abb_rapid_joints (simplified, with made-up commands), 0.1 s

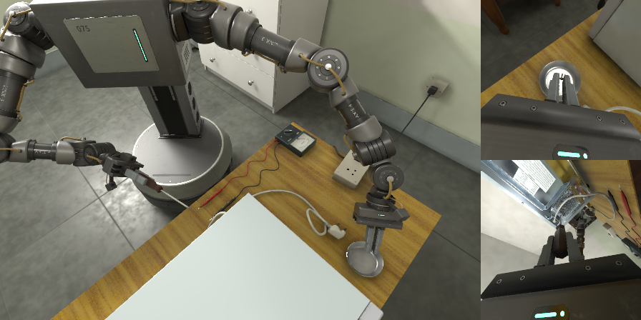R joints 60 22 -123 115 52 -21 -15, 439 78 170, 50 87 -1, -48 27 -84, 22. L joints 73 65 -118 45 -1 29 -85, 602 720 72, 70 -10 -71, -14 -99 -1, 8. Torso joints 430. Camera 821 406 801, -58 -6 -81, -3 100 -6
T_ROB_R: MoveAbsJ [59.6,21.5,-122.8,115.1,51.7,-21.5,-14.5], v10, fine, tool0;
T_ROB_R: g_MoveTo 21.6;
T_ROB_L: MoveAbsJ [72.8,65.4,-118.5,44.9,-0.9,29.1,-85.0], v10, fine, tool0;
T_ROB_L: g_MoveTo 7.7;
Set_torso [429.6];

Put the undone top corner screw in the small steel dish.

T_ROB_R: g_MoveTo 12.3;
T_ROB_L: MoveAbsJ [70.8,64.1,-117.6,42.4,0.1,30.0,-84.3], v100, fine, tool0;
T_ROB_L: g_MoveTo 7.5;
